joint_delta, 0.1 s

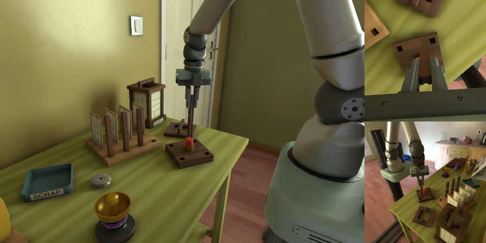R joints -17 22 -34 119 18 43 17, 459 -88 175, 1 0 -100, -71 -71 0, 15. Torso joints 524. Base. Camera 122 605 442, 43 -81 -40, -87 -49 4

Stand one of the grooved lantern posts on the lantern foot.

R531494522530496470407486 B500500500
